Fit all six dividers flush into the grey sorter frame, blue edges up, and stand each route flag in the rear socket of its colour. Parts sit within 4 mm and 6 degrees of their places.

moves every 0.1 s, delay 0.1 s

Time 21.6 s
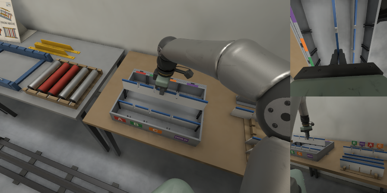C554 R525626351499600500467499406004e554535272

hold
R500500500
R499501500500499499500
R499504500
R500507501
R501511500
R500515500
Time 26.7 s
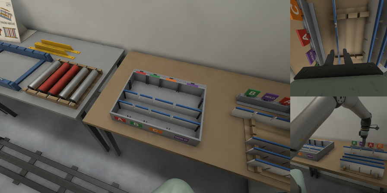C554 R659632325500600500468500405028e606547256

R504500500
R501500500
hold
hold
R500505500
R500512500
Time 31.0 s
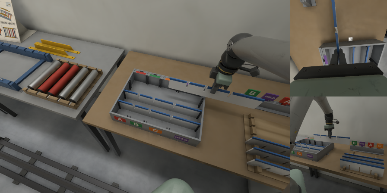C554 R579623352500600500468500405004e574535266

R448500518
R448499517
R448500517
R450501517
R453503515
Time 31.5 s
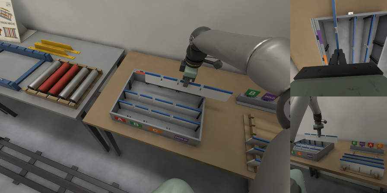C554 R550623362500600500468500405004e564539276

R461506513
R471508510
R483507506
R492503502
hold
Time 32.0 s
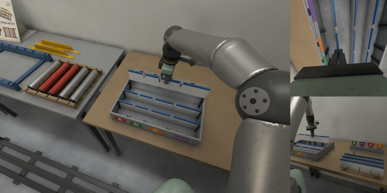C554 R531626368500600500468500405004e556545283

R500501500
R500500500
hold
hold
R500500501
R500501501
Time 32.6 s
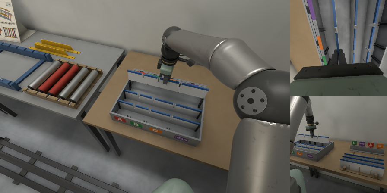C554 R530626368500600500468500405004e556545284

R500504500
R500507500500501500500
R500511500
R500515500
R500519500
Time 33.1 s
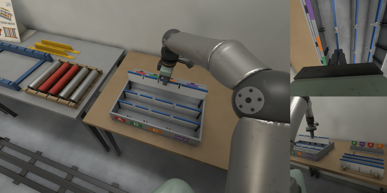C554 R530629368500600500467500406004e556546285

R500522501
R500523500
R500522500
R500519500
R500516500
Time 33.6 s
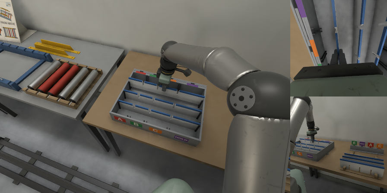C554 R530641368500600500467500406004e556549288

R500510500
R500505500
hold
hold
R500501500500500500524
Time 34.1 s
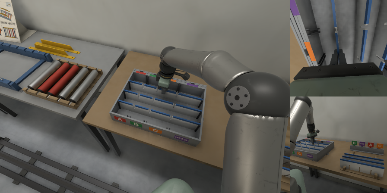C554 R530646368500600500467500406004e556551289

R500500500
R500495500
R500487500
R501476499500501500500
R504469497500504500500
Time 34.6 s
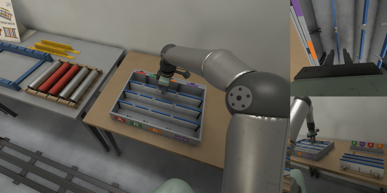C554 R530642368500600500467500406028e556550288

R512473492500510500500
R520482487499517500500
R529491481499524500500
R535497477500529500500
R538500475500532500500
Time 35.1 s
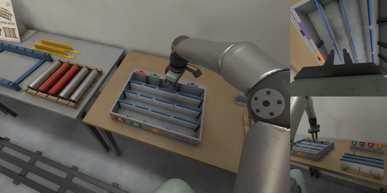C554 R541632361500600500440500420028e558542280

R538500474500532500500
R538500474499532500500
R539499475499533500500
R539500475500533500500
R538500474500532500500
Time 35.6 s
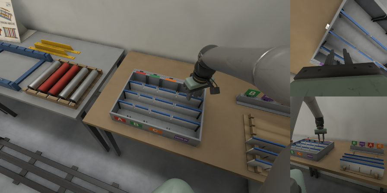C554 R562632347500600500404500471028e562533267

R538500475499532500500
R538500475499532500500
R539500474500532500500
R538500474500532500500
R538500475500532500500
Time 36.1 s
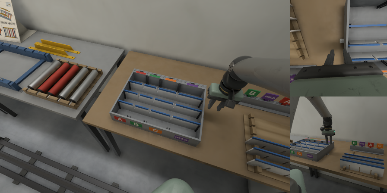C554 R583632333500600500406499533028e564527258

R538500475500532500500
R538500475499532500500
R538500475499532500500
R538500475500532500500e502498495
R538500474500532500500
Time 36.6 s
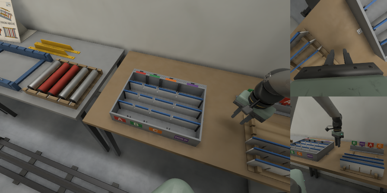C554 R605632319499600500443499582028e567525252

R538500475500532500500
R539500475500532500500
R538500475500532499500
R536500476499531499500
R532500479499527500500
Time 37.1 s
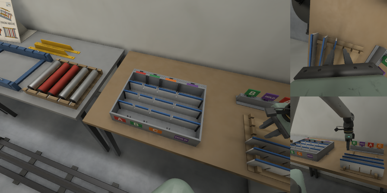C554 R626632305500600501502499600028e570525250

R527500483500522500500
R518500488500515500500
R510500493500508500500
R504500497500503500500
hold
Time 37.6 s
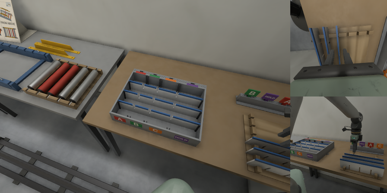C554 R636632297499600500532500595028e574527251

hold
hold
R504505499500500499500
R509512498
R515522495
R518527494
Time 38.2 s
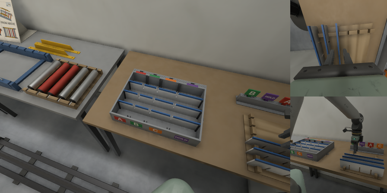C554 R638634297500600500532500595028e576528252

R514525495
R509518497
R504510499
R502505500
R500501500
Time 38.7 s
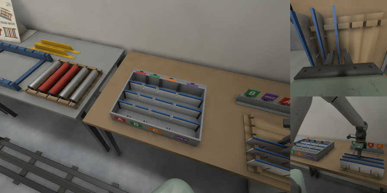C554 R645645295500600500532500595028e583533256

hold
R500500500500500500472
hold
hold
hold
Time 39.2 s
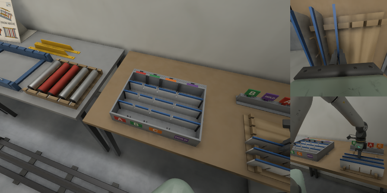C554 R645646295500600500532500595005e583533257

hold
hold
R500494500
R500487500
R500473500
R499461500
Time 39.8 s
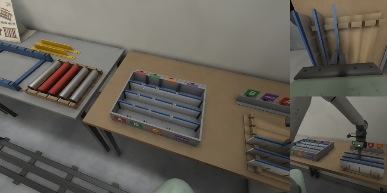C554 R645642295500600500532500595004e582532256

R497458500
R494463503499498500500
R484476507499495500500
R472488511500492500500
R461496516500488500500
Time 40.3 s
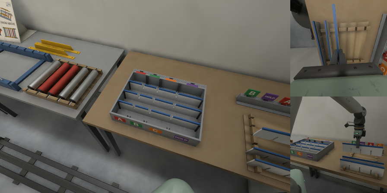C554 R639623297500600500527500596004e575526249

R453499520500485500500
R449500521500485500500
R449500520500485501500
R449500521500485501500
R449500521500485500500
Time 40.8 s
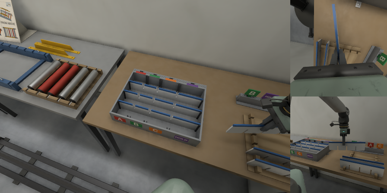C554 R613623307500600500500500600004e565522245

R449499520500484500500
R449499520500484501500
R449500521500485501500
R449500521500485500500
R449500521500485500500
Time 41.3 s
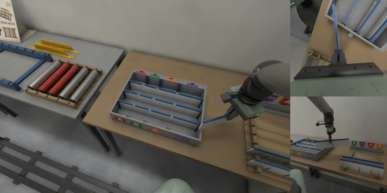C554 R585623319500600500470500595004e558521244

R449500521500485500500
R449500521500485500500
R449500521500484500500
R449500521500484501500
R449500521500485501500
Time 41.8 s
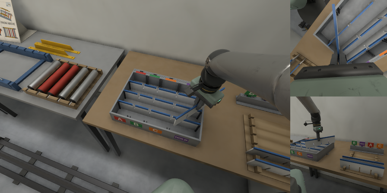C554 R556623331501600500443501582004e552522250

R449500521501485500500
R449500520501485500500
R449500520500485500500
R449500521500484500500
R449500521500484501500
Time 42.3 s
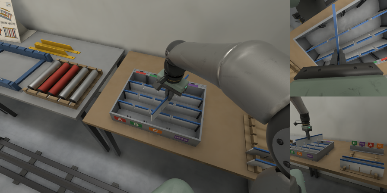C554 R528623342501600500422501562004e546527260

R450500521500485501500
R452501520501486500500
R455503518501487500500e479518521
R463506515500489500500e481517518
R473508511500492500500
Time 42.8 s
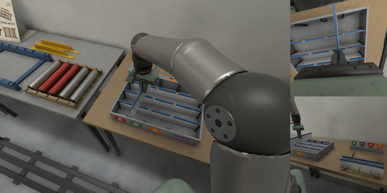C554 R502624353500600500408500539004e537536273

R485506506501495500500
R493504503
R497501502500499501500
hold
hold
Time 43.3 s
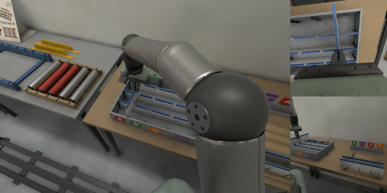C554 R495626356500600500405500532004e533541277

hold
R502501499
hold
R501503500
R501507500
R501512500500500499500
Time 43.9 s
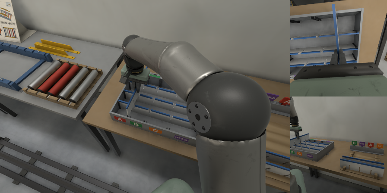C554 R496627355500600500405500532004e533541278

R500515500
R499520500
R500523500
R500523500
R500523499
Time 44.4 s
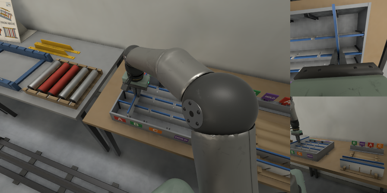C554 R496638355500600500405500532004e532543280

R500520499
R501515500
R501510500
R500505500
hold
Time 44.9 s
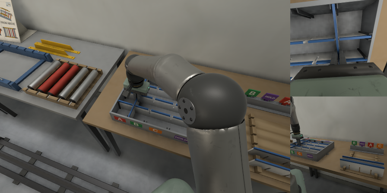C554 R496646355500600500405500532004e531546283

hold
R500502500500500500524
R500500500
R500496500
R501488499
R502476499
R505468498500502500500
R515472493500505500500
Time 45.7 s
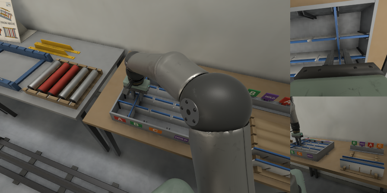C554 R496641355500600500405500532028e532544281

R526481487500509500500
R537491481500512500500
R545497477500514500500
R549500476500516500500
R549500476499517500500
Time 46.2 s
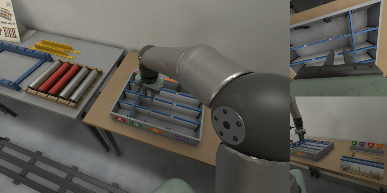C554 R512632347500600501413500549028e539534270

R549500476499516500500
R549500475500516500500
R549500475500516500500
R549500475499516500500
R550500476499516500500
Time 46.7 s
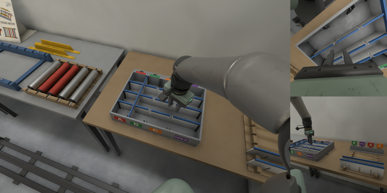C554 R540632333500600501433500574028e548525257

R549500475500516500500
R549500475500516499500
R549500475500516499500
R549500476500516500500
R549500476499516500500
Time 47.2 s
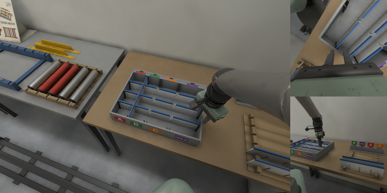C554 R567632320500600500459500591028e554521246

R549500476499516500500
R549500475500516500500
R549500475500516499500
R549500475500516499500
R549500476500516500500
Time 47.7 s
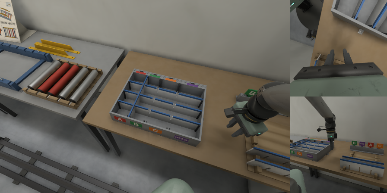C554 R594632306500600500489500599028e559520241

R550500476500516500500
R549500476499516500500
R547500476499516500500
R542500479500514499500
R534500483500511499500
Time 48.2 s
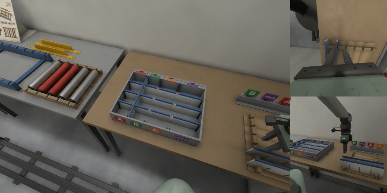C554 R621632292499600500520500598028e567522242

R523500488500508500500
R514500493500505500500
R506500497
hold
R500500500
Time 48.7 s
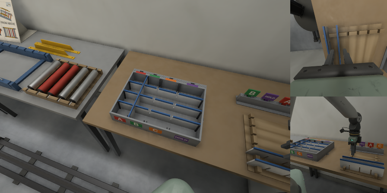C554 R633632287500600500532500595028e571523243

hold
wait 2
R504506499
R509512497
R515521496
R517527495
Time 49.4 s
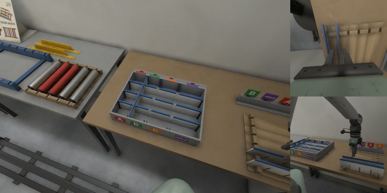C554 R635634286500600500532500595028e573524245

R514525495
R509518497
R505510499
R502505500
hold
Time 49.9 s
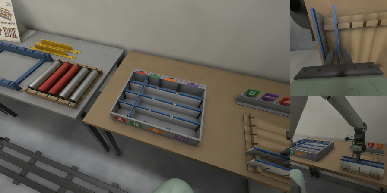C554 R641645284500600500532500595028e580529250

hold
R500499500500500500472
hold
R500500500
hold
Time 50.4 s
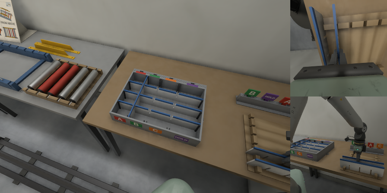C554 R641646284500600500532500595004e581529250

hold
hold
R500495500
R500488500
R500473500
R500460500
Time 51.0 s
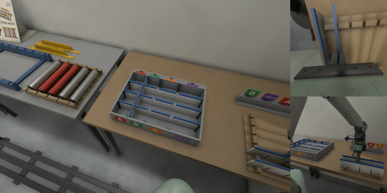C554 R641643284500600500532500595004e580528249

R497458501
R494464503500498500500
R484476508500494500500
R473487514500490500500
R463496520500487500500
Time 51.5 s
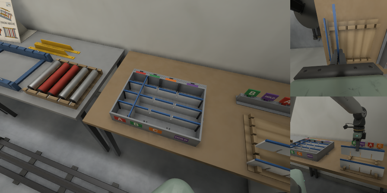C554 R638624286500600500528500596004e571523241

R455499523500484500500
R451500525500483500500
R451500525500483500500
R452500525500482501500
R452500525500482501500
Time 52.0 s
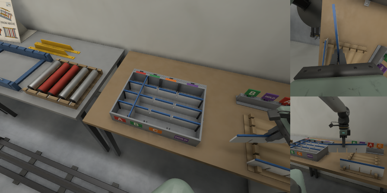C554 R613623298501600500499500600004e562520238

R451500525500483500500
R451500525500483500500
R451500525500483500500
R451500526500483501500
R451500525500483501500
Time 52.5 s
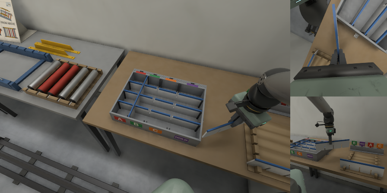C554 R586623312501600500465500594004e557519239

R452500525500483500500
R451499525501482500500
R451500525501482500500e489505516
R451500525500483500500
R451500525500483501500
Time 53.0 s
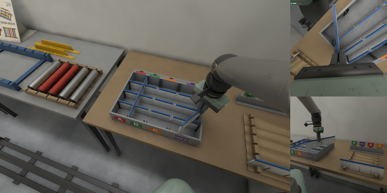C554 R559623326500600500436500577004e552521247

R452500525500483501500
R451500525500482500500
R451501526501482500500
R453501525501484500500
R458504521500486500500
